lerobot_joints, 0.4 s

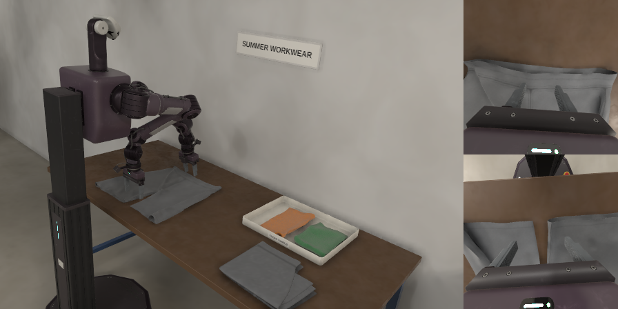R joints 81 -1 -134 118 -53 -27 21, 196 -34 856, 0 0 -100, -3 100 0, 98. L joints 79 -8 -125 49 -51 1 -24, 573 -25 857, 21 0 -98, 2 -100 0, 59. Torso joints 853. Base. Camera -808 -1480 1757, 71 60 -36, 67 -74 8
{"right_j1.pos": 81.3, "right_j2.pos": -0.6, "right_j3.pos": -134.2, "right_j4.pos": 117.7, "right_j5.pos": -53.0, "right_j6.pos": -27.4, "right_j7.pos": 21.2, "right_grip.pos": 89, "left_j1.pos": 78.8, "left_j2.pos": -8.2, "left_j3.pos": -125.3, "left_j4.pos": 49.1, "left_j5.pos": -51.5, "left_j6.pos": 0.9, "left_j7.pos": -23.6, "left_grip.pos": 54, "t1.pos": 853.4, "forward.pos": 0.0, "left.pos": 0.0, "turn_left.pos": 0.0}

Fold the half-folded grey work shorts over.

{"right_j1.pos": 78.0, "right_j2.pos": 1.2, "right_j3.pos": -134.0, "right_j4.pos": 115.2, "right_j5.pos": -53.2, "right_j6.pos": -29.0, "right_j7.pos": 18.0, "right_grip.pos": 92, "left_j1.pos": 76.4, "left_j2.pos": -8.8, "left_j3.pos": -125.1, "left_j4.pos": 46.2, "left_j5.pos": -50.7, "left_j6.pos": 0.2, "left_j7.pos": -25.2, "left_grip.pos": 54, "t1.pos": 854.6, "forward.pos": -0.1, "left.pos": 0.0, "turn_left.pos": 0.0}
